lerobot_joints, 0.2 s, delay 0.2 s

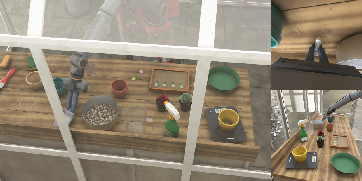R joints 59 43 78 23 23 -33, 537 -719 27, 44 -44 -78, 71 71 0, 18. Torso joints 567. Camera 1729 -769 1522, -60 22 -77, 38 92 -4
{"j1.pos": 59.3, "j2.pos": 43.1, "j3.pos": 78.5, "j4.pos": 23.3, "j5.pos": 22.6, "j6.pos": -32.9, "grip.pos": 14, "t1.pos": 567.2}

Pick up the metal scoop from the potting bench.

{"j1.pos": 59.8, "j2.pos": 36.8, "j3.pos": 76.8, "j4.pos": 17.9, "j5.pos": 31.9, "j6.pos": -31.4, "grip.pos": 0, "t1.pos": 567.3}
